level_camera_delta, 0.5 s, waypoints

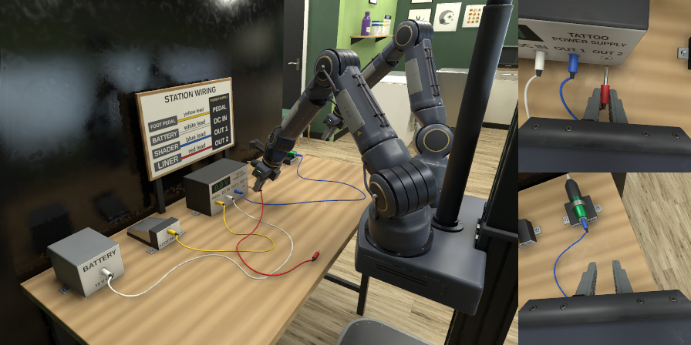R 296 424 1390, -31 88 36, 76 0 65, 24. L -11 523 1084, -38 89 26, 56 0 83, 12. Base. Camera 1398, 0 39 92, 100 1 0

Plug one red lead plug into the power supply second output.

R500500500500500500500 L483501511500500500488
